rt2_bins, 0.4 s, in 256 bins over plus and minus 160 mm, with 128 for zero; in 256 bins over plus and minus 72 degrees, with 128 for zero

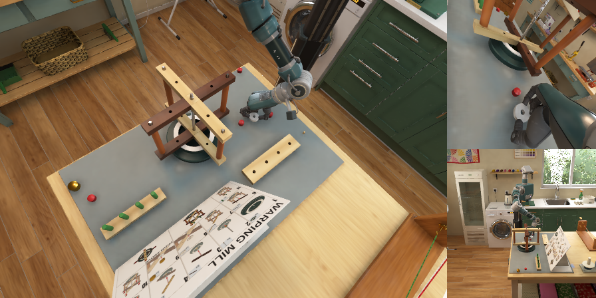R 431 -279 19, 0 0 -100, 0 -100 0, 19, tips 17 23 107, 17 69 107, 6 45 62, -10 43 56, -22 42 51. Base. Camera 909 -408 726, -42 3 -91, -10 99 9

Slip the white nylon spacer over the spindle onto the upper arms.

0 128 128 195 128 128 127 244 128 128 128 128 128 128 128 128 128 128 128 128 128 128 128 128 128 128
